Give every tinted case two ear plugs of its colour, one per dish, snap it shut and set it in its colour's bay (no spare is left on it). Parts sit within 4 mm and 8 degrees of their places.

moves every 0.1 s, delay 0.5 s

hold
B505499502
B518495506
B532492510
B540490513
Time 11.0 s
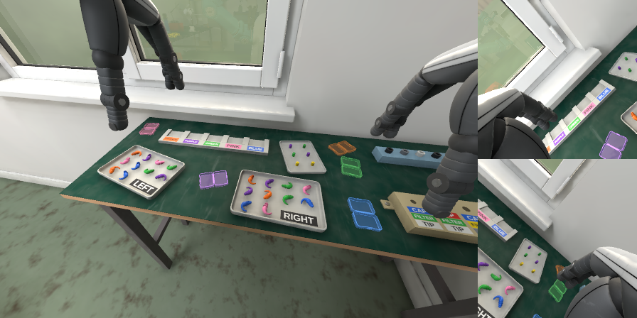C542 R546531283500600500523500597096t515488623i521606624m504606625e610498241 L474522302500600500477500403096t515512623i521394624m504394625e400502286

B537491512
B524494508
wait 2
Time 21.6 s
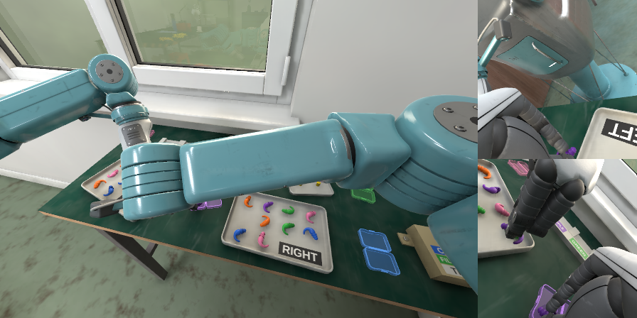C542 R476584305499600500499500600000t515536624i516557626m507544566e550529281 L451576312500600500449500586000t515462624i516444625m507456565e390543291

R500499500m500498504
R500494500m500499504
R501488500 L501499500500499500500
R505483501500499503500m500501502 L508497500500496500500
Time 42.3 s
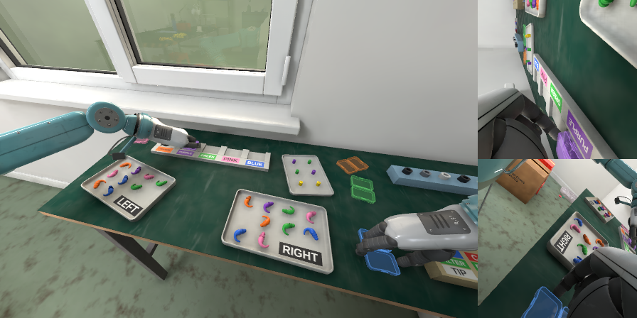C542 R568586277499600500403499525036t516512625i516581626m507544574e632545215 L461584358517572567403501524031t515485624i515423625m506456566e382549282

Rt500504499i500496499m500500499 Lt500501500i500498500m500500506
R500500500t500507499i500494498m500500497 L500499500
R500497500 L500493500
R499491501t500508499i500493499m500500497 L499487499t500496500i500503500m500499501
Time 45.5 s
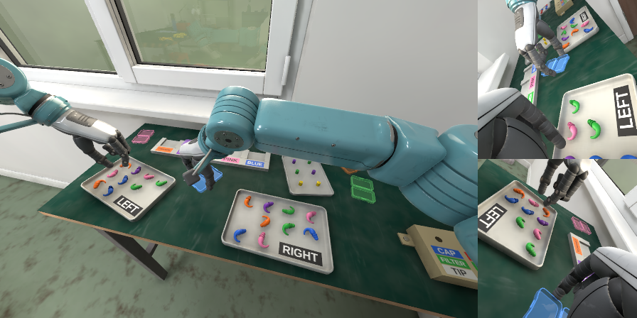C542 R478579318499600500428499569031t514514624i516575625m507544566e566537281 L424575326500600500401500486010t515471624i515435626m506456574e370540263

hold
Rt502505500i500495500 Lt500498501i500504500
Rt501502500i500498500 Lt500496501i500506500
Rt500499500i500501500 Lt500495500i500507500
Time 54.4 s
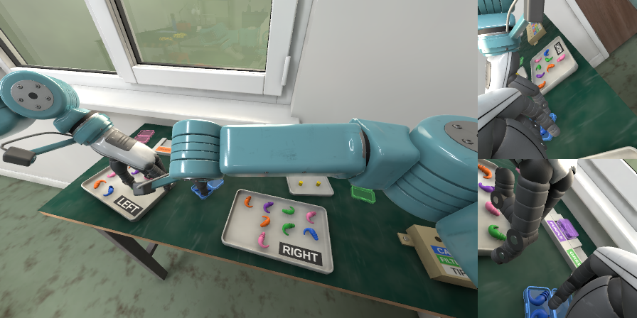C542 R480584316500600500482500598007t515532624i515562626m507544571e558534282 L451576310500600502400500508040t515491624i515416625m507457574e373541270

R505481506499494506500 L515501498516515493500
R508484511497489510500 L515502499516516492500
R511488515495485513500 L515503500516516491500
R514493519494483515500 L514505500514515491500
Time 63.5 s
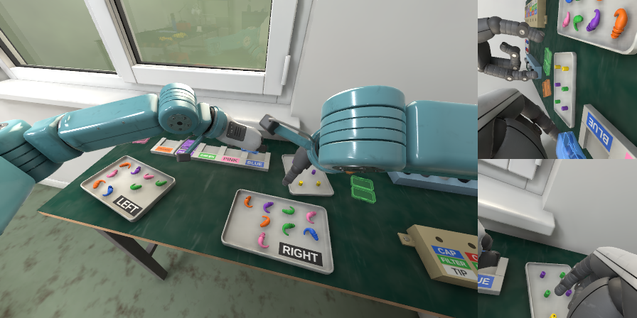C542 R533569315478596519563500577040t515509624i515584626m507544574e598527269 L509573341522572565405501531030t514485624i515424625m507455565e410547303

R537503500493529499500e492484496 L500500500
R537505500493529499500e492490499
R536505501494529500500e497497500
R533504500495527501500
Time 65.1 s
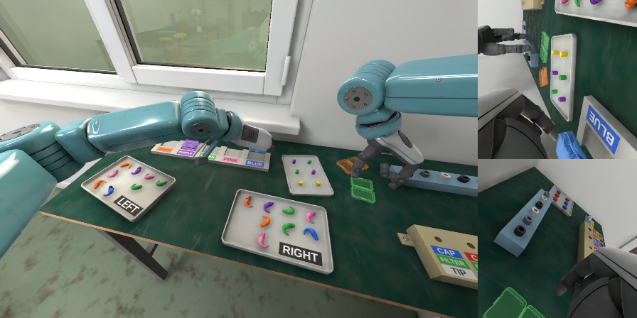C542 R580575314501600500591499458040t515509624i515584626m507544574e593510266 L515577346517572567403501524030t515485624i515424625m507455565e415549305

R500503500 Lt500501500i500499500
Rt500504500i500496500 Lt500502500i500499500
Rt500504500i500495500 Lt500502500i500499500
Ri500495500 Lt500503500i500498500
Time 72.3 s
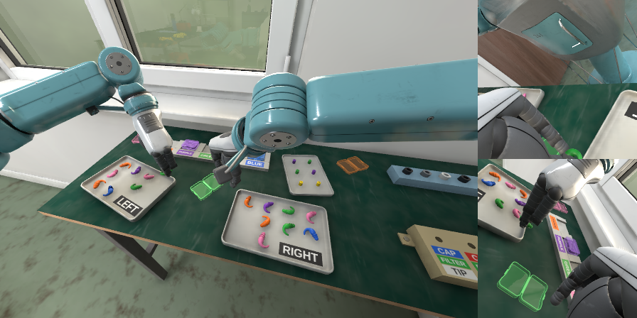C542 R497572313500600501443499582019t515522624i515568625m507544574e581514273 L458574320499600500430499571000t515463624i516444626m506456567e394541294

R527507483499512500500t500501500i500499500 L514507499500484499500
R514505491t500504499i500496499m500500498 L508505500500491499500
R505502497499502499500m500500497
Rt500499501i500503501m500500501
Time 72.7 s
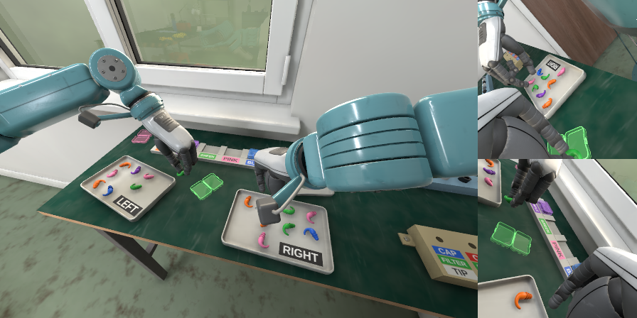C542 R515571301500600501467499594012t516526624i516563625m507544572e596508263 L468573319500600500408500539000t515463624i516444626m506456567e391540292

Rm500500502
R499503500 L500502500
R495517499 L500512498500502500500
R493530499499499499500 L500522497499503500500
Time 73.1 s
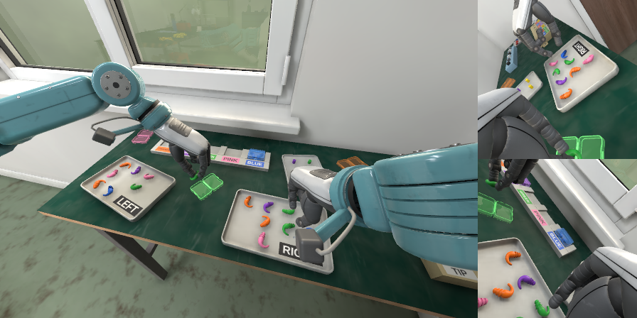C542 R529574292499600501487499599010t515529624i516563625m506543574e604508257 L475575319500600500401500511000t515463624i516444626m506456567e390540291

R494528500 L499521499
R498518500t500505500i500497500 L500512500t501495499i501505499m500500499
R500508499t500507500i500495500 L500505500t500498500i500502500
Rt500507500i500494500 Lt500501500i500499500m500500501
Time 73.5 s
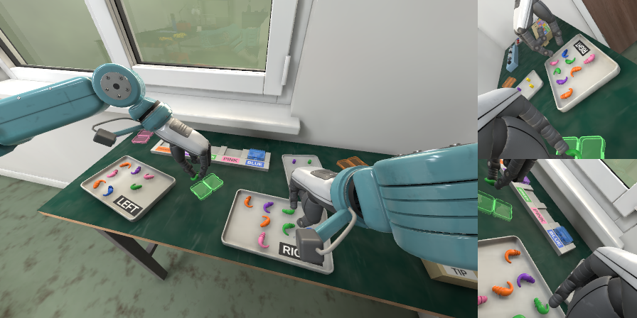C542 R529574292500600500488500599010t515529625i516564625m506543574e603508257 L476576319500600500401500510000t515463624i516444626m506456567e390540291

Rt500506500i500494500 Lt500501500m500500501
Rt500506500i501493500 Lt500502499i500498499
Rt500506499i501492499 Lt500502500i499497500
Rt500503499i501494498 Lt500504500i499496500
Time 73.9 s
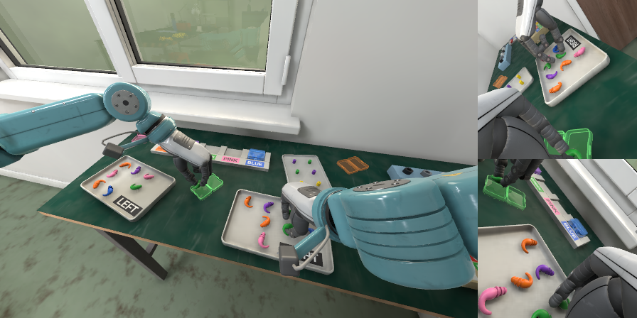C542 R527585292501600499487501599010t515529625i516564626m506543574e600514263 L476583318500600499401500513000t515463624i516444626m506456566e390543291

Rt500507497i501491496m500500498 Lt500503500m500500501
Rt501507497m500500497 Lm500501503
Ri501493498m500500497 Lm500502504
R500499500t501507498i501494498m500500497 L500499500m500501504
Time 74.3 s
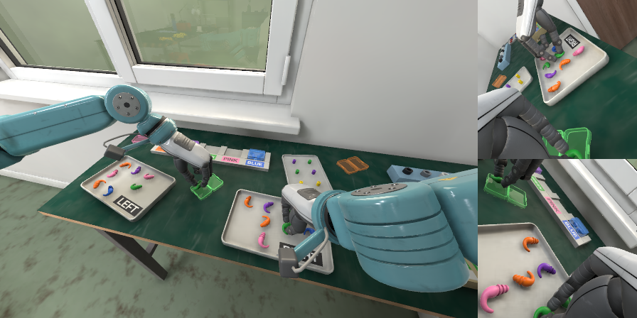C542 R527585292501600500487500599000t515536625i515560626m506543574e600514263 L476584318500600499401500513001t515465625i516443626m506456567e390543291

R500496500 L500494500
R499491501m500500497e499492497 L500488499501501500500t500502500i500498500m500500502
R497485502e498487496 L498484498503503500500t500507500i500492500m500499502
R492480504m500500497 L496484497506505499500t500513500i500487500
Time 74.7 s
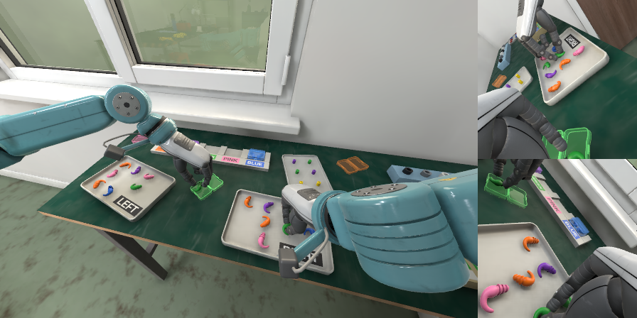C542 R527585291501600500487500599000t515537625i516557626m506544573e600514263 L476584318500600499401500513006t515468625i515439626m506456568e390543291

R483479508 L493487496510508498500t500516500i500484500m500499501
R473480513 L491490494514512497500t500516500i500484500
R464484517 L489493493516514495500
R459489520e460493517 L488495493517515494500e481498479
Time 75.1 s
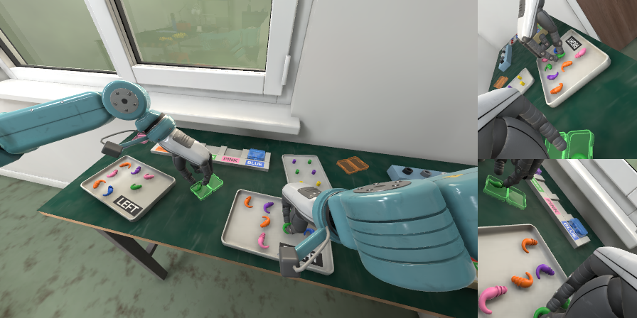C542 R527583291501600500487501599000t515537625i516557625m506544569e600513262 L476581318500600500401500513006t515469624i515438626m507458572e390543291

R458494521e458495516 L487498493516516493500
R458497520e459500515 L487500492516516493500
R457500520e458506515 L487502493516516491500
R457502521e458508513 L487502494515516490500
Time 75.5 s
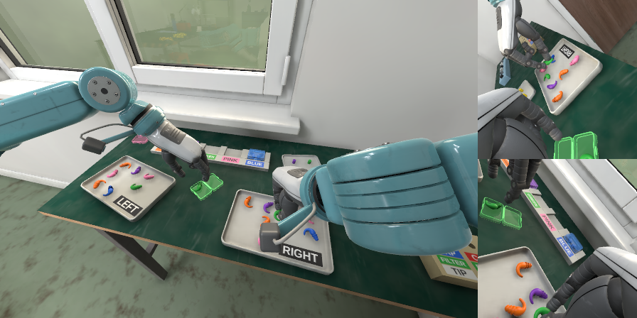C542 R520575295501600500487501599000t515537624i516557625m507544567e594508264 L473576317504599514403500525032t515485625i515421626m507456574e387541288

R459504520 L487503494514515490500
R463506518e467527514 L488505494513514490500
R471509514e475534514 L490506496511512491500
R480511510e482529510 L493506498508509494500
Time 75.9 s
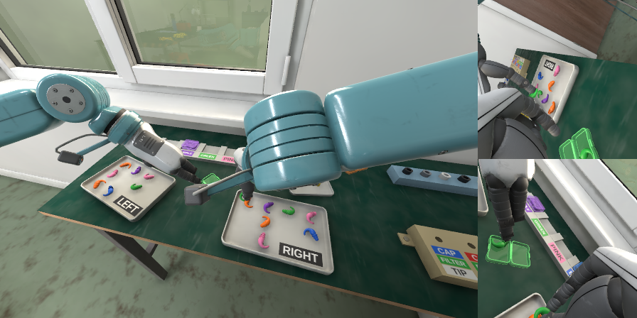C542 R503572304501600499487501599000t515537624i516557625m507544566e577506271 L468574315519592535412500547040t515491624i515415626m507456574e378541278

R490506505e492514504 L496504499504505497500
R497502502e498504501
Re500500500
hold
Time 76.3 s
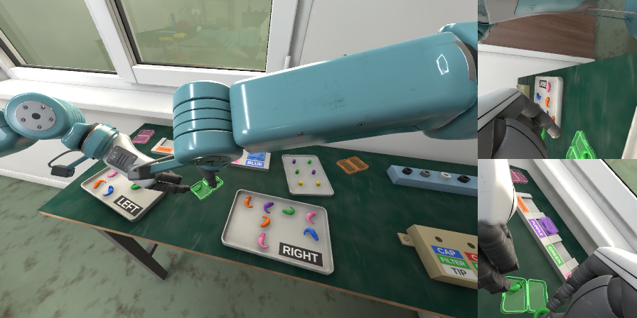C542 R487573311501600499487501599000t515537624i516557625m507544566e560512277 L464575313538580546422501563040t515491624i515415626m507456574e372541266

R500502500 L500500500
R500512500500500501500e503512503
R500522500501500501500e503525506
R501520500e502524505
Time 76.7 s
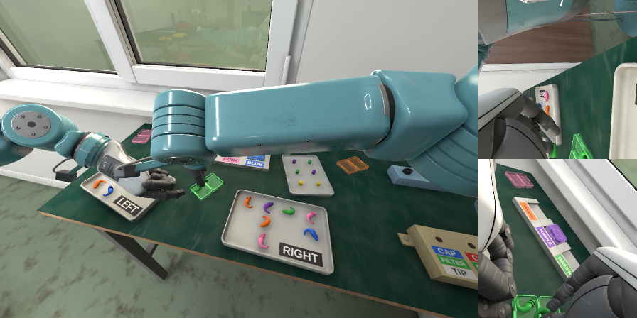C542 R479576315501600499487501599000t515538624i516557625m507544566e555520279 L462576312550572548430501571040t515491624i515415626m507456574e370541262

R500512500t501505498i500496499m500500499e501516503
Rt500502500i500499500
R500502500t500499500i500501500m500500501
Rt500498500m500500501
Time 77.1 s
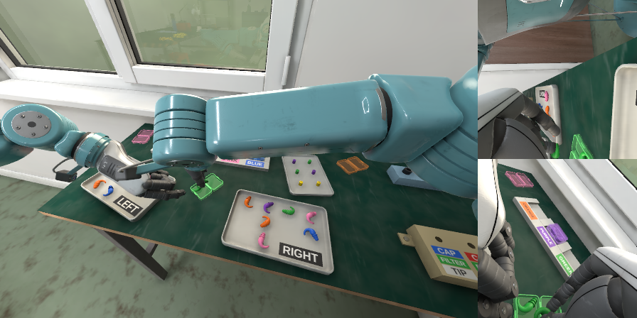C542 R479578315500600500487501599000t515538624i516557625m507544566e555522280 L462576312550572548430500571040t515491624i515415626m507456574e370541262

Rt500498500i500502500
Rt500498500i500502500
Rt500497500i499503500
Rt500497500m500500502
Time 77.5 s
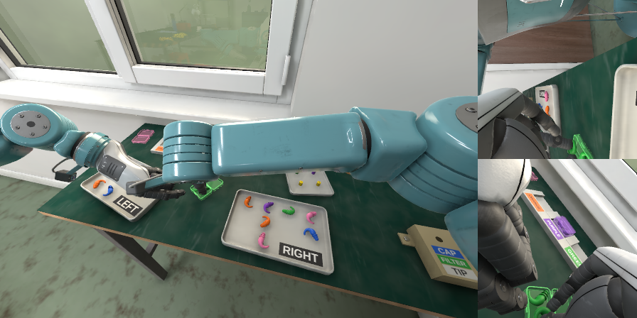C542 R479584315500600500487500599000t515537624i516558626m507544566e556529281 L462576312549572548430500571040t515491624i515415626m507456574e370541262

Ri500501500m500499504
hold
R500499500m500499504
R500494500m500500502
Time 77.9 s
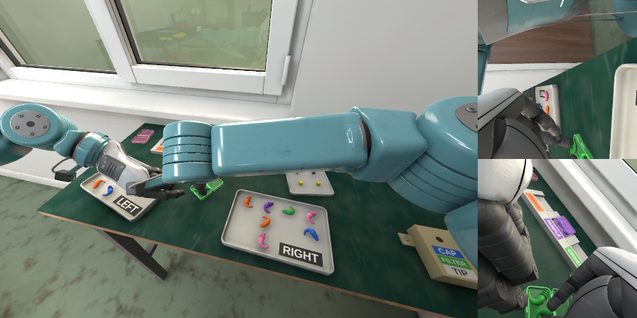C542 R479584315500600500487500599002t515535625i516559626m507544567e556529281 L462576312549572548430500571040t515491624i515415626m507456574e370541262

R500489500m500500502 L501500500
R503484503499497503500m500501502 L505499499
R505481506499494506500 L509498497
R510483511498489510500 L515499496
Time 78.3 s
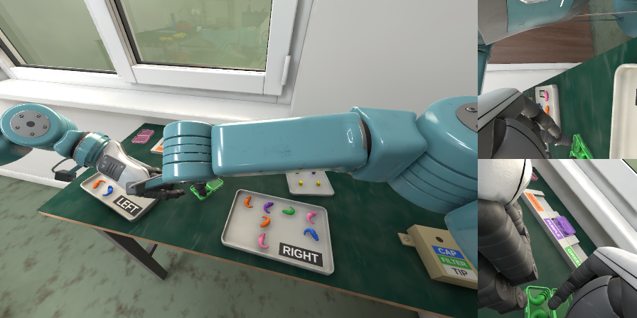C542 R479584315500600500487500599005t515532625i515562626m507543570e556529281 L462576312549572548430500571040t515491624i515415626m507456574e370541262

R512488514496485513500 L518502496500500499500
R515493517494482516500 L515505497
R516496519493481517500 L510506497
R517500521492481517500 L505504499
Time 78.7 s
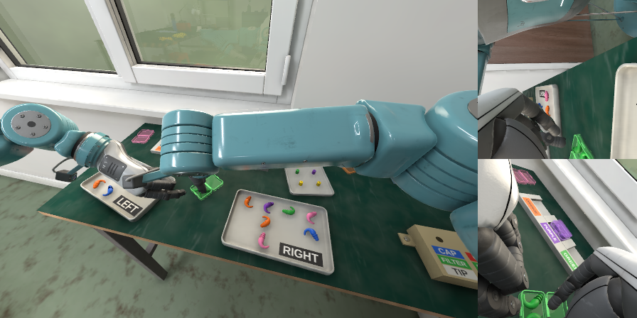C542 R480579315498600500486500599005t515532625i516562626m507543573e558527281 L463576312550572548430500571040t515491624i515415626m507456574e370541263

R516503521492481516500
R515507520491481515500
R514511519491483513500 L500500500
R510516514493486510500
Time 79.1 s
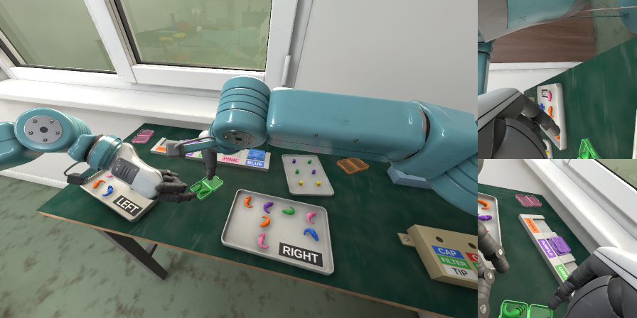C542 R484574320481598492466501594006t515532625i516562626m507544574e572533280 L469577310550572548430501571040t515491624i515415626m507456574e372542266

R506517509495490506500
R503511504498495503500
hold
R500501500500500500500
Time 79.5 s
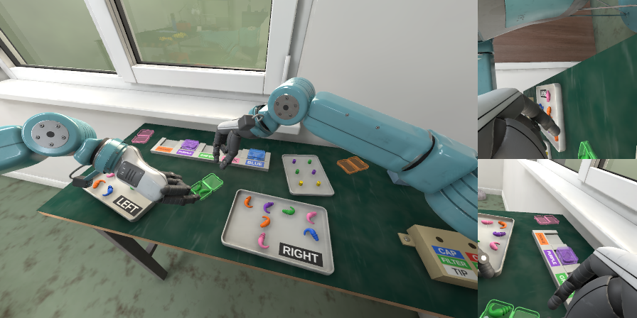C542 R490574328463589472441501581006t515532625i516562626m507544574e579546279 L471578310550572548430501571040t515491624i515415626m507456574e372543267

hold
R500500500
R500501499 L501502501
R499506498 L506511507
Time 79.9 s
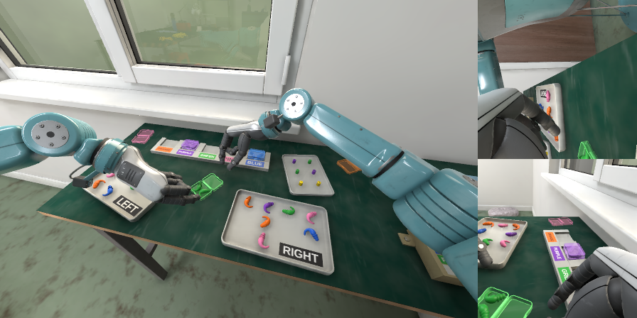C542 R493580332459582459430500571006t515532625i516562626m507544574e573553279 L471578310550572548430501571040t515491624i515415626m507456574e372543267

R497511497500500499500 L511521512
R496513496 L510522511
R496510496 L507516508
R498505497 L503509504
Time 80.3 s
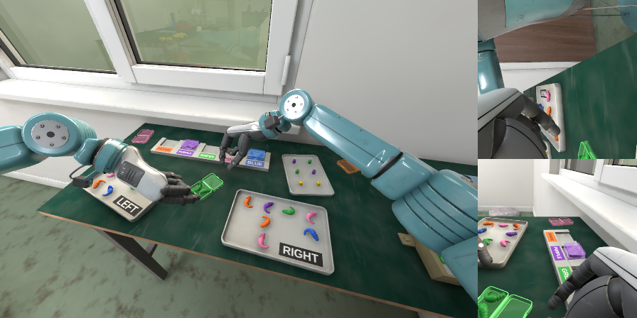C542 R493580332459582459429500571006t515532625i516562626m507544574e573553279 L471578310550572548430501571040t515491624i515415626m507456574e372543267

R499502499e501498500
hold
Lt501496500i500502500
Lt501494500i500504500
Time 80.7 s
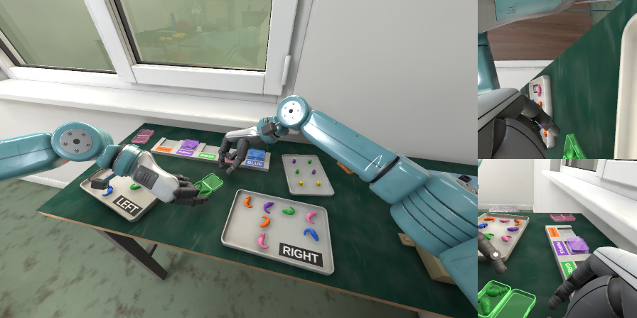C542 R492583331460582459429500571006t515532625i516562626m507544574e573555279 L474584313550572548430501571040t515491624i515415626m507456574e375546272

hold
Li500504500
Lt501496500i500504500
Li500505500
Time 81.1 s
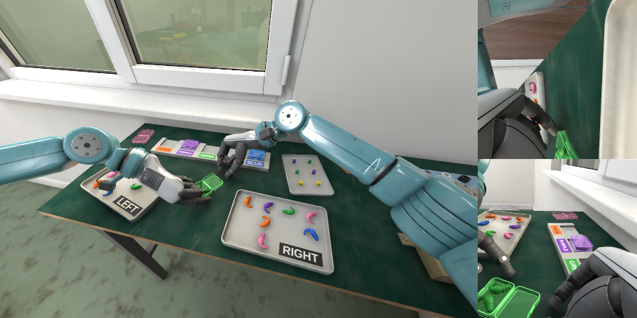C542 R491585330460582459429500571006t515532625i516562626m507544574e574555279 L475587315550572548430501571040t514491624i515415626m507456574e376547273

Lt501496500i500505500
Lt501501500i500501500
Lt501497499i500504499
Lt502494499i501506499m500500497
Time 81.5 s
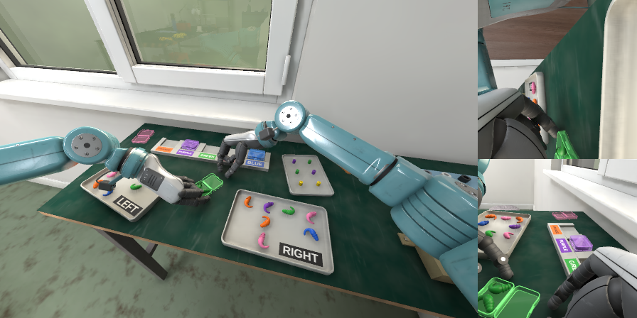C542 R491585330460582459429500571006t515532625i516562626m507544574e574555279 L475587314550572548430501571034t514486624i515419626m507456574e376547273

L500499500
L500492500t502493500i501506500m500500497
R498500499 L500485500t501493500m500500497
R496500496 L500481500i500506499m500500497
R493500493 L500482500m500500497
R491500491 L500489500
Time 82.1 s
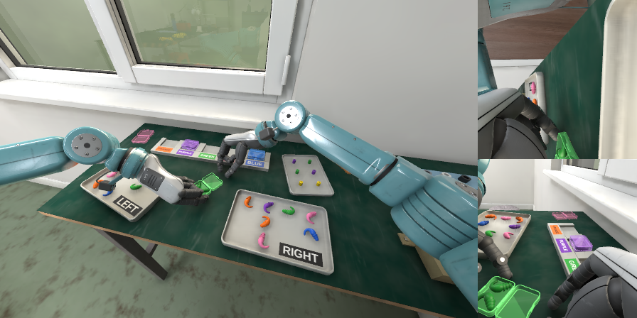C542 R491585330460582459429500571006t515532625i516562626m507544574e574555279 L475587314550572548430501571030t514485624i515423625m507456573e376547273

R490500490 L501497500t499494499m500500497
R495498494 L501509500
R500497500 L500517500
R500496500 L500517501
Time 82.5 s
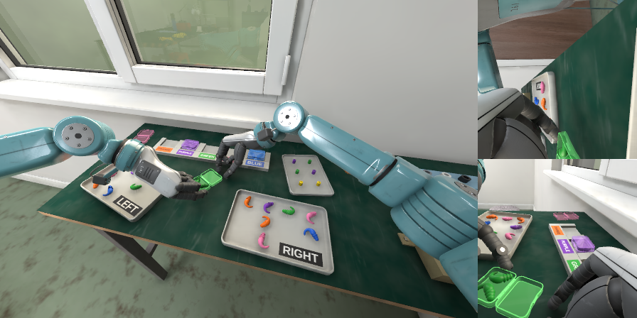C542 R490585329460582460429500571006t515532625i516562626m507544574e574555279 L475581314550572548430501571029t515484624i515423625m507456568e376545273

R497495497 L500514500
R494490494 L500509500
R492486492 L500506500
R488485488
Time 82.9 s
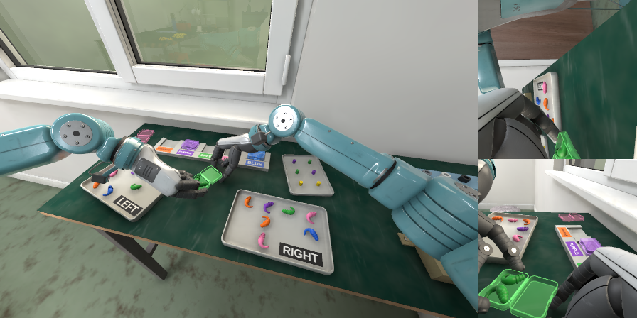C542 R487585326460582460430500571006t515532625i516562626m507544574e574556278 L475580314550572548430501571029t515484624i515423625m507456566e376545273

R486489486
R485495485
R486501486e499497500
R488505487
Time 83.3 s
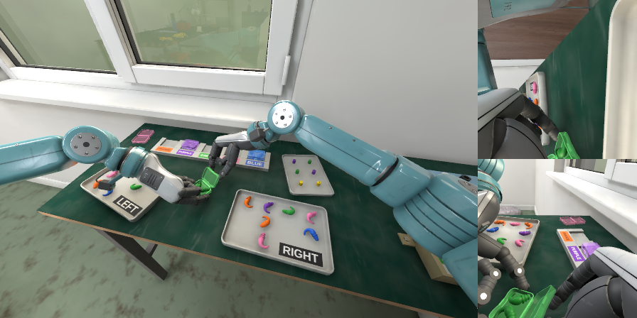C542 R486582325460582459430500571006t515532625i516562626m507544574e574555279 L475586314550572548430501571029t514484624i515423625m507456565e376547273

R490507490
R494506495
R498502498
hold
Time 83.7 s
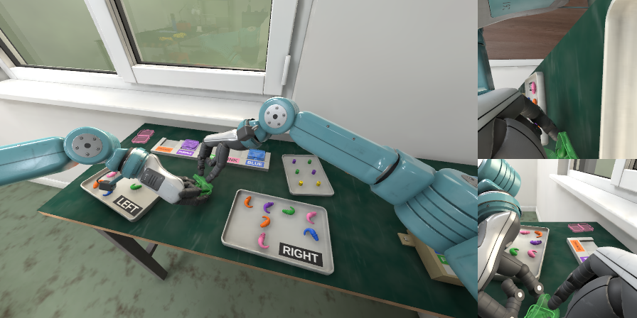C542 R480578319460582459429500571006t515532625i516562626m507544574e574553279 L475587314550572548430501571029t514484624i515423625m507456565e376547273

hold
R500505500
R499510500
R498513500
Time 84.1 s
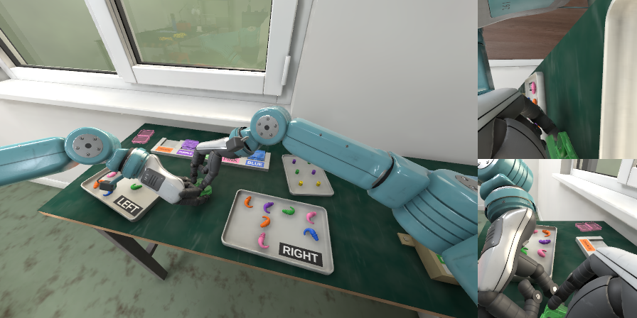C542 R477580316460582459429500571006t515532625i516562626m507544574e573553279 L475587315550572548430501571029t514484624i515423625m507456565e376547274

R498515499
Ri499501500
Rt496500499
R500512498t495500499i498503500
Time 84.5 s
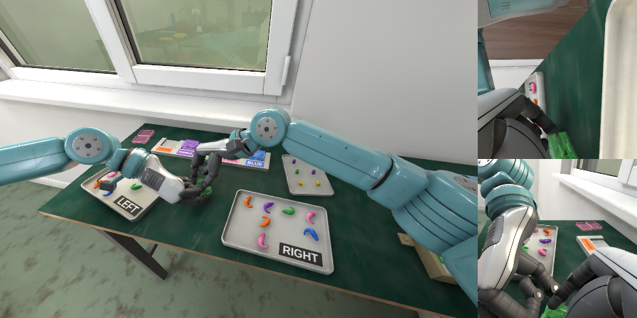C542 R476581316460582459429500571006t515532625i516562626m507544574e573553279 L475587315550572548430501571029t514484624i515423625m507456565e376547274

hold
R500512499t494501500i498504501
Rt497503499i500499500 L499497500
Rt498509497i501493498m500500497 L499494500
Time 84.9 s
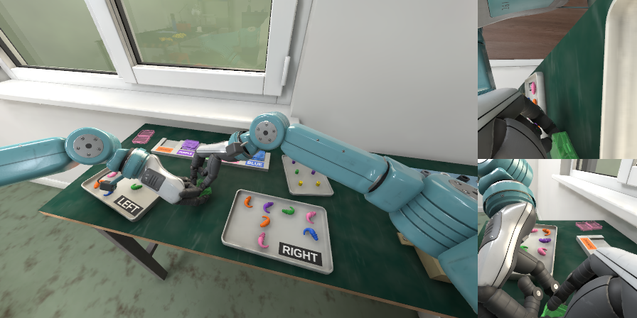C542 R476583316458582460430499571005t518532625i516559625m507544574e573555279 L475587315550572548430501571029t514484624i515424625m507456565e376547274

Rt499516495i502487496 L500493501
R501509499i502488496m500500497 L500493501
R504495501m500500497
R507482502500499498500t498506498i501495498
R509475498502498498500t498502500i500499500m500500499
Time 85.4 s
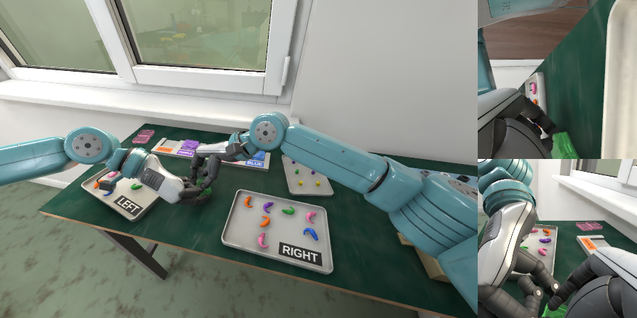C542 R476583316458582460430499571004t518533624i516559624m507544574e573555279 L475587315550572548430501571030t514484624i515424625m507456565e376547274

R512480491505496496500t498494502i499507502m499500502
R520487483508494493500t498488503i498512503m500499504e520482497
R526490477510492491500t498489502m500499504e526481494 L500499501
R531493472511490490500m500500502e530484491 L501488504500498501500
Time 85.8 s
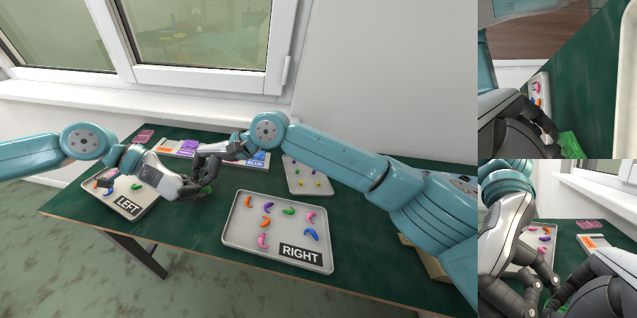C542 R476583316460582459429500571000t518541621i517552622m507544570e573555279 L475585315550572548430501571029t515484624i515423625m507456565e376547273

R533496469513489490500m500500501e531486489 L502478510500495501500
R534498468514489490500 L503475523500490500500e506492510
R534499468514489490500m500500501 L505477537500485500500e509492515
R533501469514490491500 L506484548500481500500
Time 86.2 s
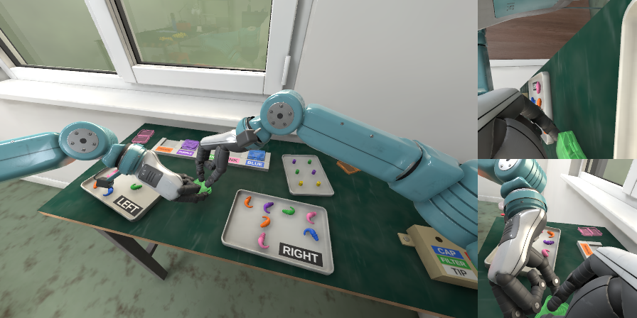C542 R484574311469588465425500566004t516534624i516561625m506543572e578548279 L475584315550572548430501571029t514484624i515423625m507456565e376546273

R532502472513490492500 L507493553501478500500
R526503477511492494500 L507501554501478500500
R519504483508494495500 L507506550500480500500
R510503490504497497500 L505511540500484500500e516500517
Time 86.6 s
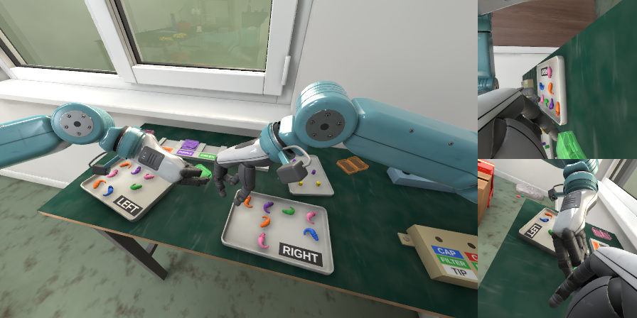C542 R499572299487597480416499554009t515529624i515564625m507543574e591541274 L476575322544572553423501563029t514484624i515423625m507456565e377544276

L503514528501488500500
L501510514
L500504504501498500500
hold
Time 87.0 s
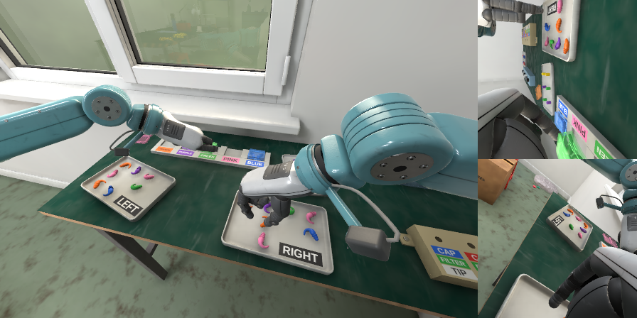C542 R511574288498600498409499542010t515529624i515564625m507543574e603539266 L478573345526572564407501537029t514484624i515423625m507456565e384544285

hold
R498516497 L500512500
R497530494 L500521500
R498529495 L500518498
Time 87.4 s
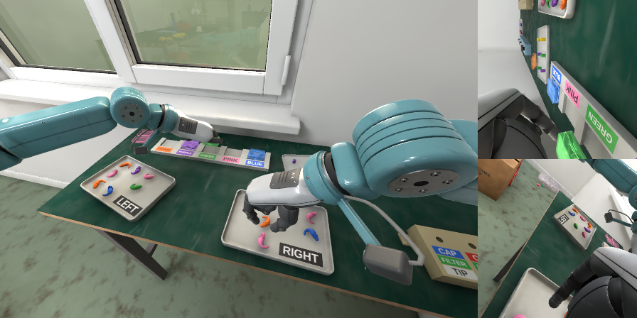C542 R513574286500600500409500541010t515529624i515564625m507543574e606538265 L479577355517572567403501524029t514484624i515423625m507456565e389544290

R499518498t500503500i500497500 L499508495t500495500i501504500
R500508499t500505500i500495500 L499503496t500498500i500501500
Ri500495500 Lt500501500i500499500
Rt500504500i501494500 L500501500499500500500i500499500
